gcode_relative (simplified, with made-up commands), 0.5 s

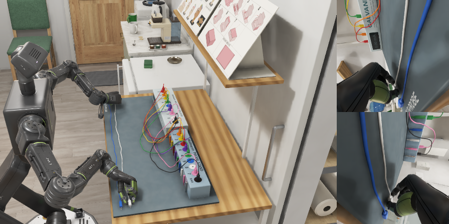R 412 -411 21, 1 -82 -57, 100 1 0, 2, tips 15 35 124, 15 61 127, 6 44 74, -10 40 66, -21 39 59. L 413 407 22, 1 82 -58, -100 2 0, 2, tips 15 -36 125, 15 -61 126, 6 -44 74, -10 -40 66, -22 -39 59. Base. Camera 342 -1471 1148, 18 82 -54, 98 -20 2

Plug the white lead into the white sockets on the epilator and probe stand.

T1 G91 G1 X0.8 Y-0.4 Z36.5 A5.5 B-3.9 C-4.3 S0.0
T1 M100 (thumb) 2.5 15.5 -6.8
T1 M100 (index) 2.7 -13.5 -6.3
T1 M100 (middle) 0.1 0.1 -2.4
T1 M100 (ring) 0.1 -0.7 -2.4
T1 M100 (little) 0.2 0.0 -2.6
T2 G91 G1 X0.6 Y0.2 Z40.5 A-5.3 B-4.1 C4.4 S0.5
T2 M100 (thumb) 2.4 -19.8 -9.3
T2 M100 (index) 2.9 17.5 -8.5
T2 M100 (middle) 0.0 0.0 -2.7
T2 M100 (ring) 0.0 0.3 -3.1
T2 M100 (little) 0.8 -0.1 -3.0
